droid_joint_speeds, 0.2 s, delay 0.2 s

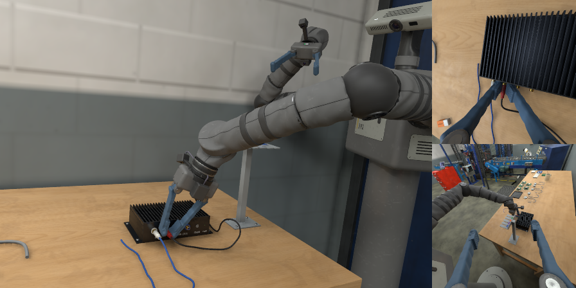R joints 74 31 -15 144 -131 122 -1, 348 -61 471, 46 74 -50, 85 -52 1, 124. L joints 94 37 -119 83 -117 54 -27, 689 247 34, 40 -4 -92, -85 -39 -35, 9. Camera 650 1043 384, -7 -98 -16, -99 5 9

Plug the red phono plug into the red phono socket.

[-0.01, 0.00, 0.00, 0.00, 0.00, 0.00, -0.01, 0.00, -0.02, -0.04, 0.01, -0.03, 0.00, 0.00, 0.00, 1.00]
